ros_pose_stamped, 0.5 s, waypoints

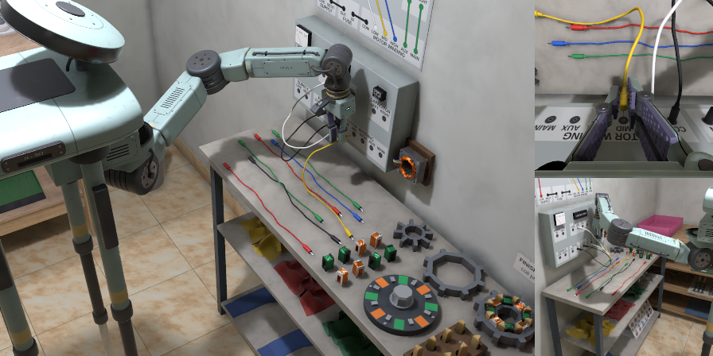R 805 -93 171, 12 0 -99, 0 100 0, 10. Base. Camera -186 -1264 1223, 42 66 -62, 85 -53 1
pose: {position: {x: 0.8054, y: -0.0927, z: 0.1710}, orientation: {x: -0.002, y: 0.998, z: -0.001, w: 0.061}}
gripper: {position: 0.0104}
base: {forward: 0.0000, left: 0.0000, turn_left: 0.000}

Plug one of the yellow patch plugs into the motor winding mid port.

pose: {position: {x: 0.8246, y: -0.0931, z: 0.1728}, orientation: {x: -0.004, y: 0.995, z: 0.000, w: 0.101}}
gripper: {position: 0.0000}
base: {forward: -0.0001, left: 0.0000, turn_left: 0.000}
